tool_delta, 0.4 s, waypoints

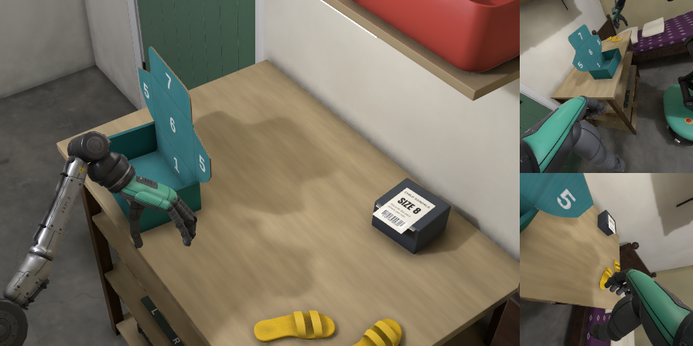R -176 1010 906, 7 93 -37, 98 0 19, 71, tips 15 4 124, 21 91 125, 4 90 125, -13 90 122, -27 92 108. L -710 990 1466, -4 99 -16, -95 1 32, 93, tips 15 7 124, 21 -101 125, 4 -101 126, -13 -101 122, -28 -101 104. Base. Camera 1978, 0 68 73, 100 0 0

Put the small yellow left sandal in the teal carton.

R500504503501500499499t500500500i500500499m500500500r500499500l500500500 L499496500499500500499t500500500i500500500m500500500r500500500l500500500 B552456491
